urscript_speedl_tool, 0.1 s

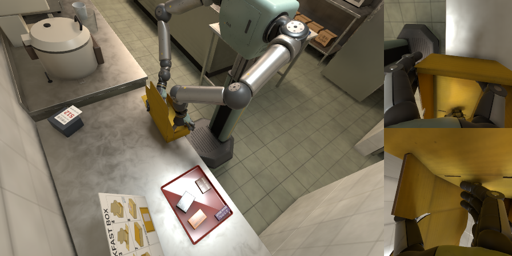R -94 938 765, -17 50 -85, 96 27 -2, 56, tips 0 -41 145, 23 32 144, 0 33 146, -23 33 146. L 79 933 634, 14 99 -1, -85 12 -51, 99, tips 0 59 144, 23 -58 147, 0 -58 147, -23 -58 147. Base. Camera 1780, 12 81 57, 99 -15 0

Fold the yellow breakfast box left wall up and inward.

speedl(in_tool([0.000, 0.000, 0.000, 0.00, 0.00, 0.00]), a=5) # right
rq_move(172) # right
set_thumb([0.000, 0.000, 0.000]) # right
set_index([0.000, 0.000, 0.000]) # right
set_middle([0.000, 0.000, 0.000]) # right
set_ring([0.000, 0.000, 0.000]) # right
speedl(in_tool([-0.001, 0.003, 0.042, 0.00, 0.00, 0.00]), a=5) # left
rq_move(50) # left
set_thumb([0.000, 0.000, 0.000]) # left
set_index([0.000, 0.000, 0.000]) # left
set_middle([0.000, 0.000, 0.000]) # left
set_ring([0.000, 0.000, 0.000]) # left
set_base([0.000, 0.000, 0.00])
